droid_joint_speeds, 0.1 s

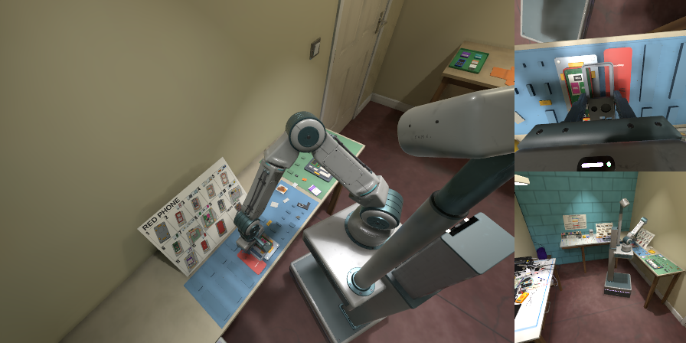R joints -36 43 40 117 -46 37 83, 227 417 54, 0 1 -100, -41 91 1, 50. Torso joints 531. Base. Camera -122 480 985, 58 -21 -79, -43 -90 -8

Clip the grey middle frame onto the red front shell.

[0.06, 0.01, -0.17, 0.14, -0.10, -0.22, 0.03, 0.56, -0.001, 0.000, 0.000, 0.00]
